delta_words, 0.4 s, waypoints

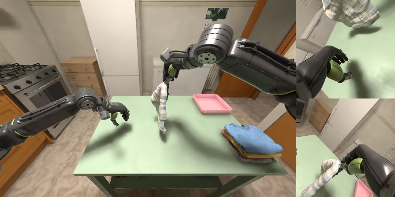R 84 189 402, -9 95 29, -30 -30 90, 0, tips 17 41 125, 22 54 127, 4 49 126, -12 47 121, -28 48 110. L -142 407 358, 0 100 1, -72 0 -69, 38, tips 14 -20 124, 21 -73 125, 4 -73 125, -13 -74 121, -28 -76 109. Base. Camera 1309, 0 58 81, 100 0 0

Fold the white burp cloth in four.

R right 1 up 10 away 3 tipaway 1 ccw 1t504541475i496473486m501487492l500501500 L open 1t500501499i500500500m500500500r500500500l500500500 B500500500
